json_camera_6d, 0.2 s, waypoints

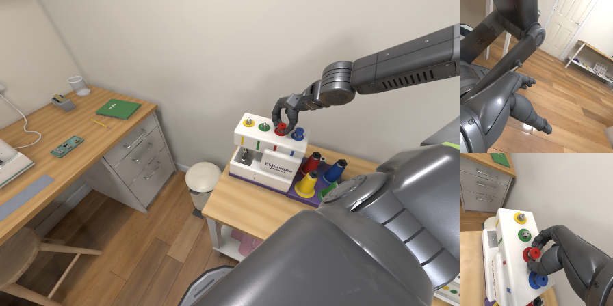R 173 -89 599, -1 65 76, -44 -69 58, 32, tips 15 24 125, 24 70 125, 6 70 125, -10 41 66, -21 40 59. L -227 831 444, 11 97 -21, -99 10 -6, 96, tips 15 12 123, 21 -106 124, 4 -106 125, -13 -107 122, -28 -104 102. Base. Head -37 49. Camera 1419, 1 -65 -76
{"right": {"position": [0.173, -0.089, 0.599], "rotation": [-0.900, 0.326, -0.290, -0.436, -0.685, 0.583], "gripper": 0.032, "thumb": [0.015, 0.024, 0.125], "index": [0.024, 0.070, 0.125], "middle": [0.006, 0.070, 0.125], "ring": [-0.010, 0.041, 0.066], "little": [-0.021, 0.040, 0.059]}, "left": {"position": [-0.227, 0.831, 0.444], "rotation": [0.040, -0.220, -0.975, -0.993, 0.101, -0.063], "gripper": 0.096, "thumb": [0.015, 0.012, 0.123], "index": [0.021, -0.106, 0.124], "middle": [0.004, -0.106, 0.125], "ring": [-0.013, -0.107, 0.122], "little": [-0.028, -0.104, 0.102]}, "base": [0.000, 0.000, 0.000], "head": [-0.650, 0.851]}

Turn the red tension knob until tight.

{"right": {"position": [0.173, -0.089, 0.599], "rotation": [-0.895, 0.335, -0.296, -0.447, -0.681, 0.581], "gripper": 0.032, "thumb": [0.015, 0.024, 0.125], "index": [0.025, 0.071, 0.125], "middle": [0.007, 0.071, 0.125], "ring": [-0.010, 0.041, 0.065], "little": [-0.021, 0.039, 0.060]}, "left": {"position": [-0.227, 0.831, 0.444], "rotation": [0.040, -0.220, -0.975, -0.993, 0.101, -0.063], "gripper": 0.096, "thumb": [0.015, 0.012, 0.123], "index": [0.021, -0.106, 0.124], "middle": [0.004, -0.106, 0.125], "ring": [-0.013, -0.107, 0.122], "little": [-0.028, -0.104, 0.102]}, "base": [0.000, 0.000, 0.000], "head": [-0.650, 0.851]}
